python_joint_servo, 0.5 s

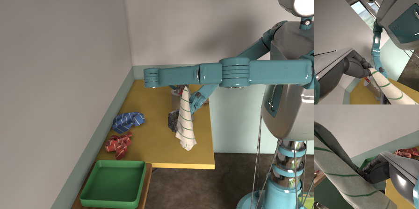R joints 54 15 -79 68 27 2 106, 544 105 193, -5 96 -28, 100 5 0, 0, tips 14 39 125, 23 49 125, 4 47 126. L joints 103 18 -119 44 3 92 77, 502 76 392, -25 -47 -85, 39 75 -53, 0, tips 13 -40 125, 24 -47 125, 4 -48 126. Torso joints 391. Base. Camera 447 1077 865, 15 -86 -48, -99 -13 -8
right.servo_j([0.934, 0.262, -1.384, 1.184, 0.478, 0.041, 1.856])
right.gripper.move(0.000)
right.move_thumb(0.014, 0.039, 0.125)
right.move_index(0.023, 0.049, 0.125)
right.move_middle(0.004, 0.047, 0.126)
left.servo_j([1.803, 0.322, -2.085, 0.771, 0.061, 1.608, 1.347])
left.gripper.move(0.000)
left.move_thumb(0.013, -0.040, 0.125)
left.move_index(0.024, -0.047, 0.125)
left.move_middle(0.004, -0.048, 0.126)
torso.move(0.391)
base.move(0.000, 0.000, 0.000)

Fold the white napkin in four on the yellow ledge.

right.servo_j([0.898, 0.302, -1.307, 1.278, 0.412, -0.082, 1.784])
right.move_thumb(0.017, 0.056, 0.118)
right.move_index(0.020, 0.037, 0.120)
right.move_middle(0.005, 0.042, 0.123)
left.servo_j([1.809, 0.172, -2.116, 0.566, -0.062, 1.813, 1.252])
left.move_thumb(0.017, -0.059, 0.118)
left.move_index(0.020, -0.037, 0.120)
left.move_middle(0.005, -0.041, 0.122)
